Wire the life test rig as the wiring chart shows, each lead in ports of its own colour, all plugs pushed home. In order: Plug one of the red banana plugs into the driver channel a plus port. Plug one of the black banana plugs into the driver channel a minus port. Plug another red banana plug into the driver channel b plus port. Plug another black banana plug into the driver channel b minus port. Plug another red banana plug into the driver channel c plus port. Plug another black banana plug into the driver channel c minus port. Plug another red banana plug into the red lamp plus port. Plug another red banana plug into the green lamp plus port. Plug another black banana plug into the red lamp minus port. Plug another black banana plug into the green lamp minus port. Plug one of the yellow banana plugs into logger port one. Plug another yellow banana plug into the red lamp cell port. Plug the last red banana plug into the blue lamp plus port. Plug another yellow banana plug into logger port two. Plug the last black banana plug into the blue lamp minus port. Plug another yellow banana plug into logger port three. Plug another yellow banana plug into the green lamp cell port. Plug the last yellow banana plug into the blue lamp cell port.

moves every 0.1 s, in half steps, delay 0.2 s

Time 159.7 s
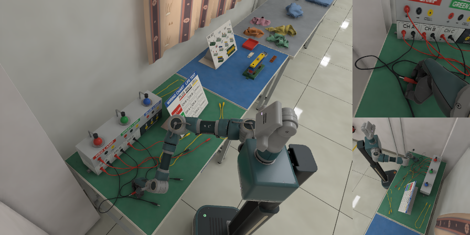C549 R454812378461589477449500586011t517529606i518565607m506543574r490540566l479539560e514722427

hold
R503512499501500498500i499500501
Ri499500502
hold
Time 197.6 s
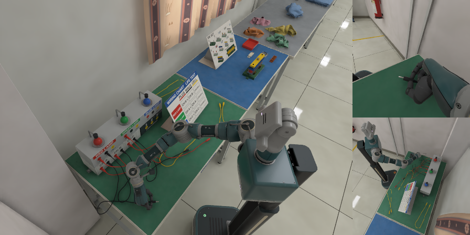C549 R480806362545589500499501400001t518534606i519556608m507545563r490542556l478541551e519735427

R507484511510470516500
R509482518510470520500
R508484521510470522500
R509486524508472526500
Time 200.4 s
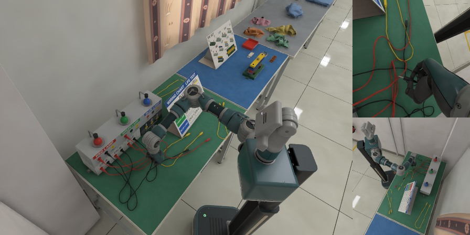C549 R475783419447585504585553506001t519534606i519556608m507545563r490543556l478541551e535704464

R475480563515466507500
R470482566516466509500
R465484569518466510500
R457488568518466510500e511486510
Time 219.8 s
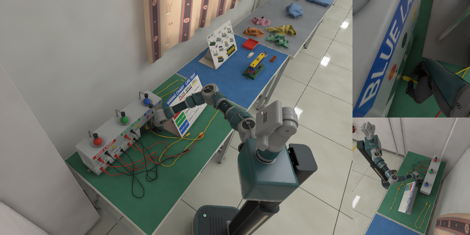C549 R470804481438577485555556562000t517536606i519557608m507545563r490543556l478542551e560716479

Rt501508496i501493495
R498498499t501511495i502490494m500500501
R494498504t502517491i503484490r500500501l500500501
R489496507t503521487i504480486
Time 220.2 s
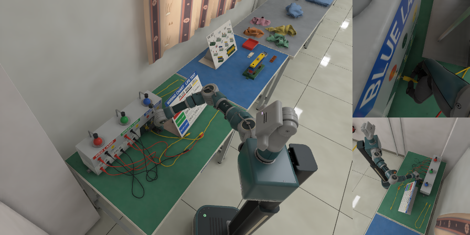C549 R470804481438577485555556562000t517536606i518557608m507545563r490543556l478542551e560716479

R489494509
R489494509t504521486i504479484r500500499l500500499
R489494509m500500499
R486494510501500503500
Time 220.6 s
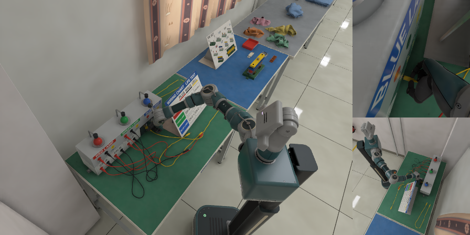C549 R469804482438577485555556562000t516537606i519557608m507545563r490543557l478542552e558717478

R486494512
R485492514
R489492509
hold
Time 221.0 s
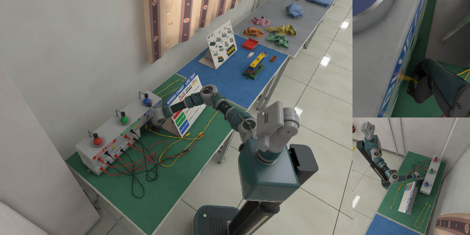C549 R468804483438577485555556562000t516537606i518558608m507545563r490543556l478542551e557717478

hold
R497496503t502511494i502488493
R503500497t501500500i500499500
Rt500499500i500501500
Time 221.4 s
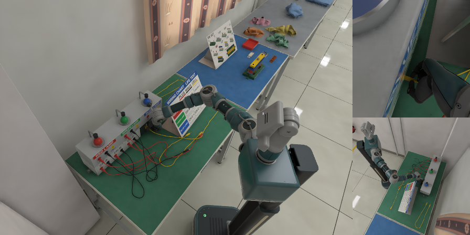C549 R467804483438577485555556562000t515537606i518558608m507545563r490543556l478542551e557717478

R504496495
R514480496i500501500
R530460493501504498500t500499500i500501500
R545438477506512496500t500493501i499507499m500499503r500499502l500499501
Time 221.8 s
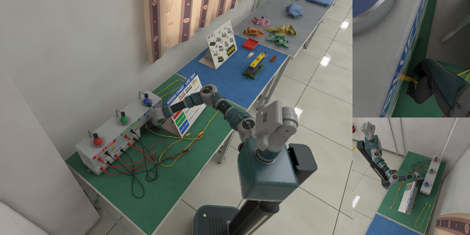C549 R469802482438577485555556562001t515536606i518560609m507545563r490543556l478542551e559716479

R556426457509518492500t501493501i499506499m500499506r500497503l501497503
R562428444510522489500t502495501m500500507r500498506l501498505
R569436443511526485500t502498500m500500506r500499504
R577448449514530483500m499500505r500500503
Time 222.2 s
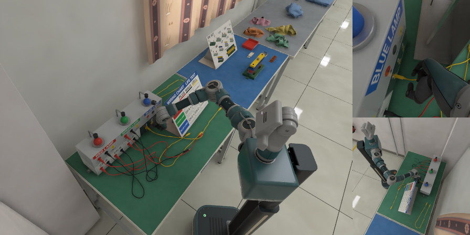C549 R481788474441581498566549557010t517529607i517565608m507544569r490540561l478539555e565711482

R583456460513532481500m499500504r500500502l500501503
R590466477511532480500r500500502
R595472491511532480500r500500502l500500502
R601482507508532482500i500499500r500500502
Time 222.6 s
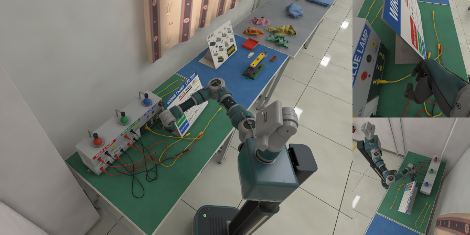C549 R498779468453587517582536544011t517529606i517566608m506544574r490540563l478540558e568709483

R603488521507530483500r500500502l500500501
R601494533505528485500l501500501
R596498542505528485500
R591502549504526487500
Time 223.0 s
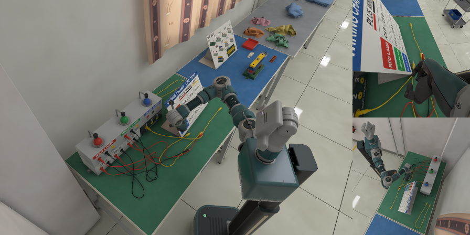C549 R517777473466590528592526530011t517529606i517565608m506544574r490540565l478540559e577706486

R588506554504524489500l500499500
R586508558503524490500
R585508561503524490500
R582510565503522490500
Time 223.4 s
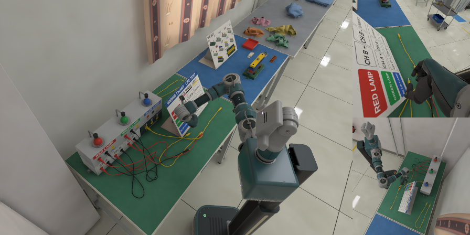C549 R535778484479591535598518513011t517529606i517565608m506544574r490540566l479539559e591702487

R577512567502522492500
R576514569502520492500e551486498
R576516569502520492500e545492498
R574518570504520495500
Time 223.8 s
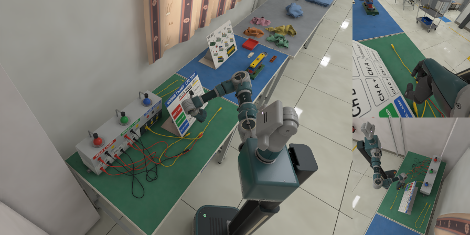C549 R554782501492591540599511496011t517529606i517565608m506544574r490540566l479539559e602698487

R571520572504520495500
R571522573502520492500
R568524575502522494500
R567528572502522494500
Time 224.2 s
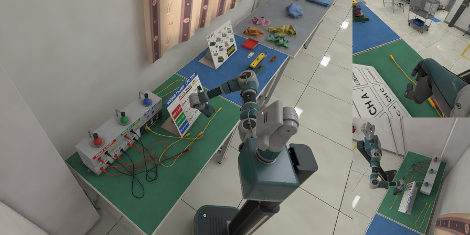C549 R570786516502591542598507482011t517529606i517565608m506544574r490540566l479539559e608696486

R567530572504520495500
R565536572502520494500
R562542568502520494500
R554544555502518494500
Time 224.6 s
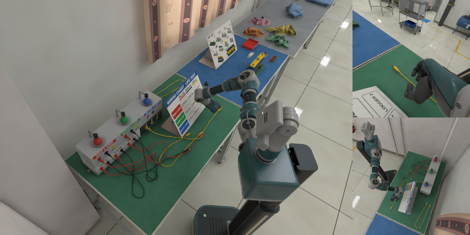C549 R582792530510590542595504469011t517529606i517565608m506544574r490540566l479539559e607697486

R542542539502514494500
R529534522501510496500
R519526513501508498500
R511514504
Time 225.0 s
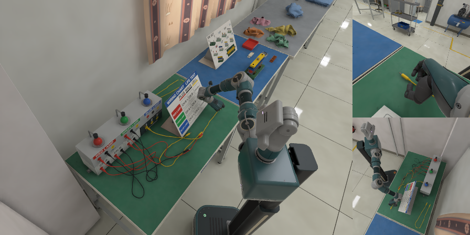C549 R592801540519589541591501458011t517529606i517565608m506544574r490540566l479539559e599701487

hold
hold
hold
hold
hold
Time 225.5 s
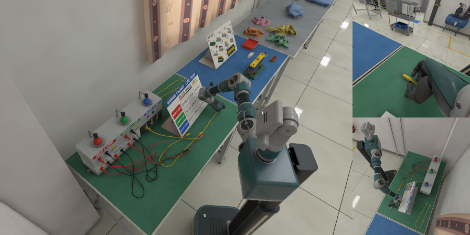C549 R593803540519589541590500457011t517529606i517565608m506544574r490540566l479539559e597702487

R499498497
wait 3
R508504496
R516510497
R523518499501500498500
R523522499
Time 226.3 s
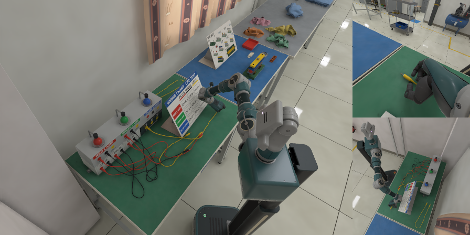C549 R594804540519589541590500457011t517529606i517565608m506544574r490540566l479539559e597702487

R520526498
R516528497
R509526497
R503520497
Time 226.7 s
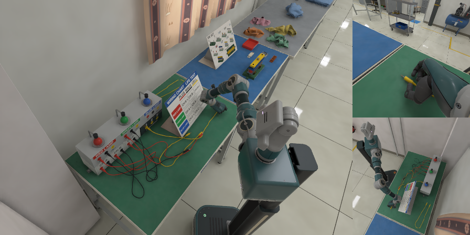C549 R598810540520589541590500457011t517529606i517565608m506544574r490540566l479539559e594705487

R501514498
R501510496
Rt500505500i501496500
Ri500496501
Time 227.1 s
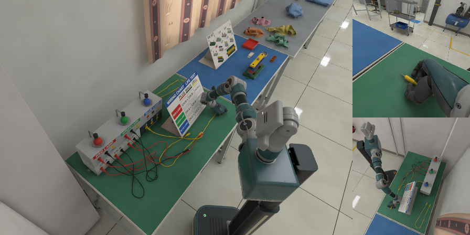C549 R599812540520589542590500457011t518529606i518565607m506544574r490540566l479539559e592707487

hold
Ri500497501
Ri500496501
Rt499502501
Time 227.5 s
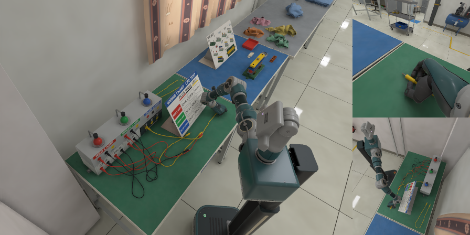C549 R599812540520589541590500457004t519533606i518561607m506544574r490540566l479539559e592707487

Rt499503501i500497501
Rt499501500i500499500
Rt499504498i500496498m500500498r500500498l500501498
Rt500508496i501492496m500500497r500500497l501500497
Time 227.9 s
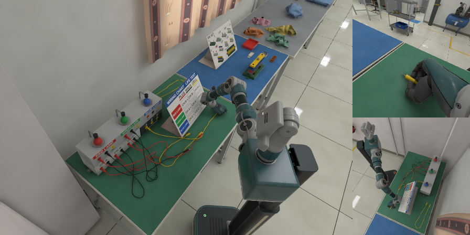C549 R599812540520589541590500457002t519534606i519559606m506544574r490540566l479539559e592707487

R499504497t500509496m500500497r500500497l501501497
R499498497t500509497i501492498m500500497r500500497l501501497
R497490497m500500497r500500497
R497482497i502491497m500500497r500500497l500500498
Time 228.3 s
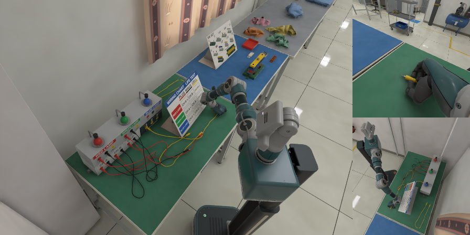C549 R599812540520589541590500457000t518536604i519558606m506544570r490540562l479540556e592707487

R497472495m500500497r500500497l500500498
R498466493t501505498i501495497m500500497l500500498
R498470493t501503499i500496498m500500497r500501498l500501498
Rm500500497
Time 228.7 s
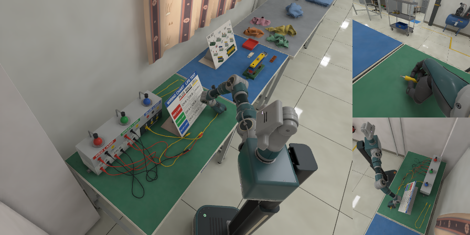C549 R598808540520589541590500457000t518536606i520557607m506544566r491540559l479540553e596704487

Rt501504498i500496498m500501498r499501498l500501499
Rr499501499l500501499
hold
hold
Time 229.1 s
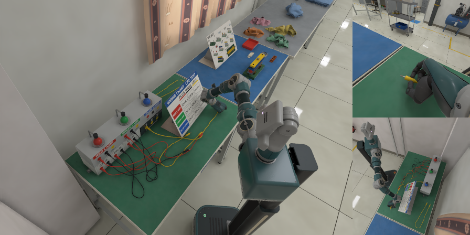C549 R598806540520589541590500457001t518535606i519557607m506545563r490541557l478542551e597703487

Rr500502499
R495494490499498502500
R481486475501494504500
R462478454502494507500
R443476435503496509500
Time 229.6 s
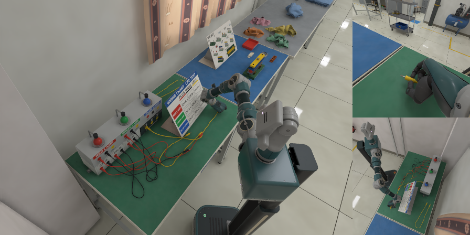C549 R597806539519589541591500458001t518535606i519557607m506545563r490543556l478542551e599701487

R432480423503496511500
R427482420501496511500t501506498i501495498e511500499
R429482420501496509500t501507497i501494497e504504501
R429484420499494510500t502508496e497506503
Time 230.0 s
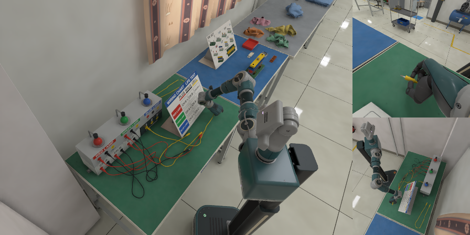C549 R583801524510590543592508462001t518535606i519557607m506545563r490543556l478542551e603698487

R429484420499492510500t502509496i502492496e489504503
R429484420499492510500t501505498i501495497m500500499e482508503
R429484420499490510500t501503499i501496498
R429484420497490510500
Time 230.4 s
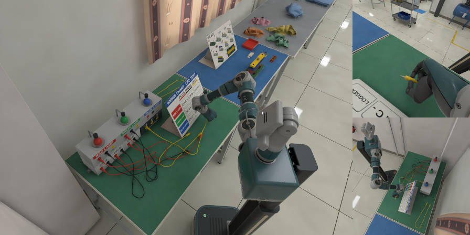C549 R567798508501590544593515467000t518536606i519557608m506545563r490543556l478542551e602699487

R429482420497488510500t501504498
R429482422496486511500
R429482422496486511500
R429482422497484510500
